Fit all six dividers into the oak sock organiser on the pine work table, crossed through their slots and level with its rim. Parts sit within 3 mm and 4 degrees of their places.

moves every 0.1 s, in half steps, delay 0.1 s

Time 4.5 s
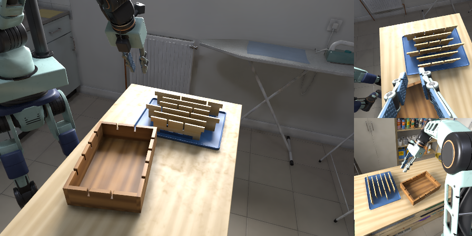C536 R477596450506589545600496496029e398515461

R567544565476436500500
R567548563478434496500
R568550566478432494500
R567552563478436490500
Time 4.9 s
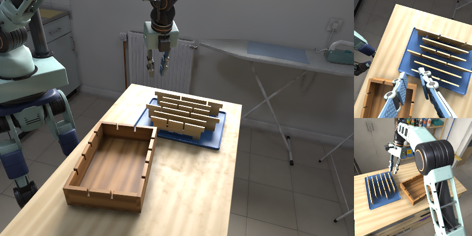C536 R490604462490595530592498539029e411524465

R567554563480436486500
R566558560483438485500
R564564557485440484500
R561570553488444483500
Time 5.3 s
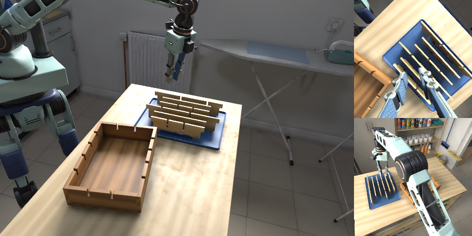C536 R504617476488599511562499578028e424537475

R555574548490450484500
R546578542492456485500
R535576530494468488500
R522566519497480492500
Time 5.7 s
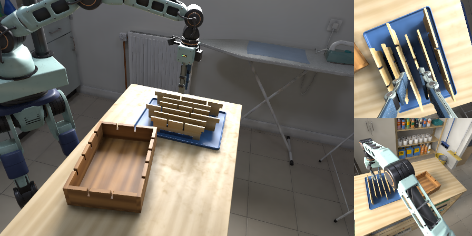C536 R515633486496600501530500595029e430548483

R512550508
R505534503500498496500
R502516501
hold
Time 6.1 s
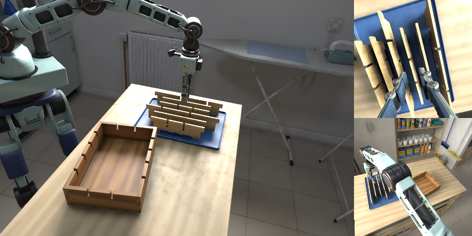C536 R517643488499600500524501597029e432552485

hold
hold
R499516497
R499534497
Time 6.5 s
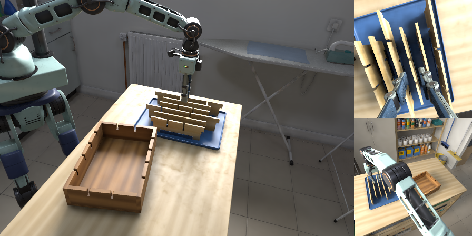C536 R517643488500600500525500597029e432552485

R499550497e512522508
R501556498
R500548500
R498532499500500500500
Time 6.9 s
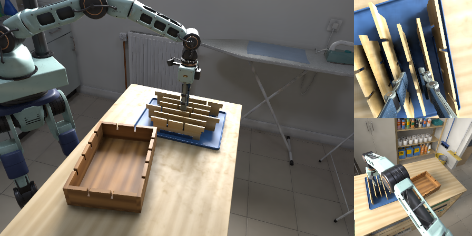C536 R517654487499600500524500597029e434556486

R498516499
hold
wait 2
R500500500500500500472
hold
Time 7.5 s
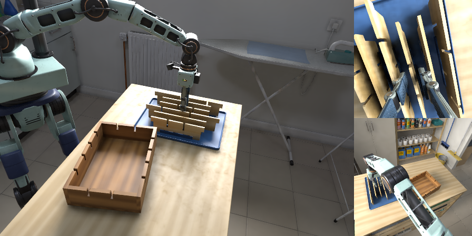C536 R517657487499600500524500597029e434557486

hold
hold
hold
hold
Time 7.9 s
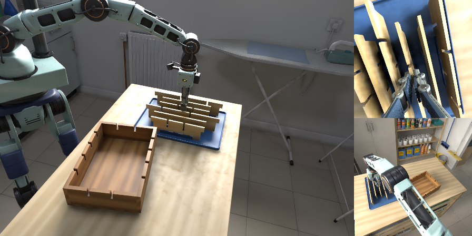C536 R517657487499600500524500597005e434557486

hold
hold
R500492500
R500476500
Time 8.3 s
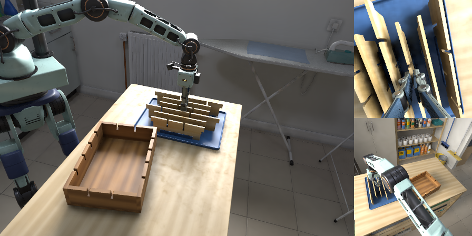C536 R517657487499600500524500597005e434557486

R500452500
R500428500
R495414493500510500500
R482410482499528502500
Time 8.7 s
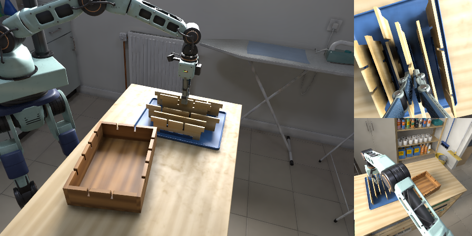C536 R517645487500600500525500597005e433553486

R467428471501544503500
R461450461502558501500
R457472455500566500500
R455484454500568500500
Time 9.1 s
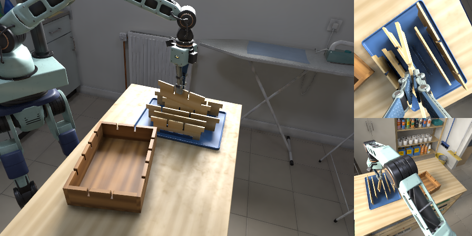C536 R510631480500600500558500581005e426540484

R454488456499568502500
R454490456499568502500
R456494457499568502500
R454496456500568500500
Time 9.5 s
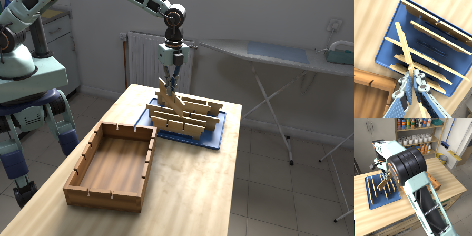C536 R500629470500600500591500542005e419530483

R455496454500570500500
R454496456500568500500
R454498456499568502500
R454500456499568502500
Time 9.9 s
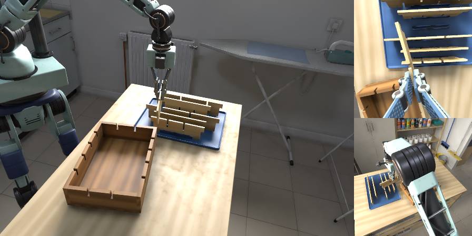C536 R490628461500600500600500490005e413524483

R457500455499568502500
R457502455499568502500
R455502454499568502500
R453504455499568502500
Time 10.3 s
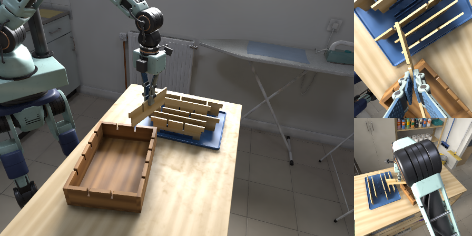C536 R481628451499600500582500442005e409520483

R454504456500568500500
R457506455500568500500e493494505
R457508455499568502500
R456510457499566502500
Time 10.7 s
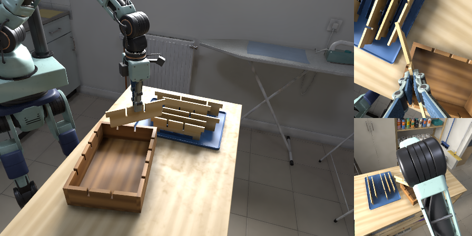C536 R471630441499600500542500409005e407518483

R459514461499560502500
R465518466499552502500
R476520475499538502500
R485522484500522500500
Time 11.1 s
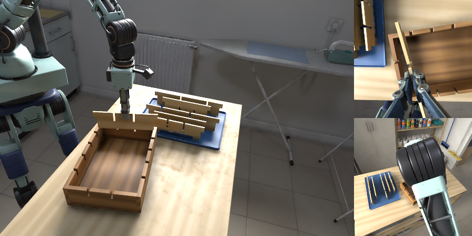C536 R463633433498600500500500400005e407518483

R493516492500510500500
hold
hold
R500500500
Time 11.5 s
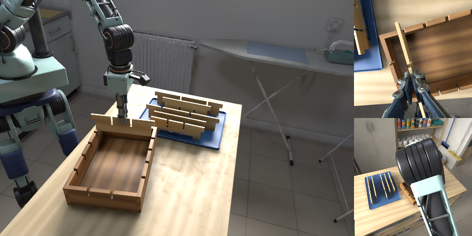C536 R462636431498600500493500400005e408519482

hold
R498504499499502497500
R497508501499502493500
R496516500500500491500
